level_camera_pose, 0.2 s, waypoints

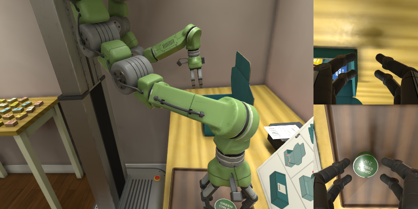R 130 468 337, 0 100 0, -99 0 11, 58, tips 19 -37 146, 18 37 146, -18 37 147, -18 -37 147. L 175 385 983, 8 100 -1, 12 0 99, 36, tips 18 26 147, 18 -26 146, -18 -26 146, -18 26 147. Base. Camera 521, -5 44 89, 99 10 0
R532617334500600500401500511058t500500500i500500500m500500500r500500500 L544596496508600499512500599036t500500500i500500500m500500500r500500500 B500500500

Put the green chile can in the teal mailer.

R533622334500600500401500511059t500499500i500501500m500501500r500499500
